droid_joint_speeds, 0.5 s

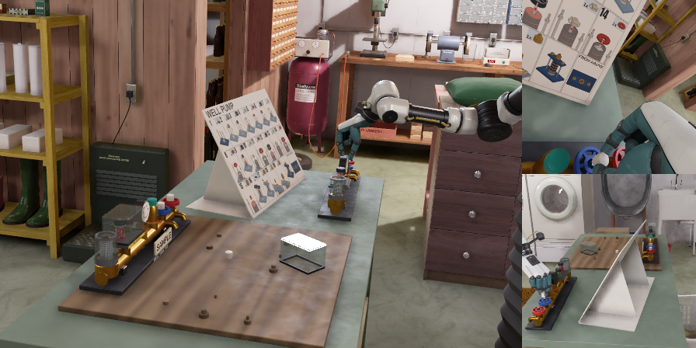R joints 9 46 89 18 -74 51, 452 -575 980, 0 0 -100, 65 -76 0, 3, tips 17 34 124, 17 60 125, 6 45 63, -10 43 56, -22 42 51. Torso joints 446. Base. Camera 964 1350 1482, -12 -95 -28, -99 12 4

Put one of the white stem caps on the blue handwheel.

[0.00, -0.03, -0.05, -0.03, 0.04, -0.02, 1.00, 0.000, 0.000, 0.000, 0.000, 0.000, 0.000, 0.000, 0.000, 0.000, 0.000, 0.000, 0.000, 0.000, 0.000, 0.000, 0.000, 0.000, 0.000, 0.000]
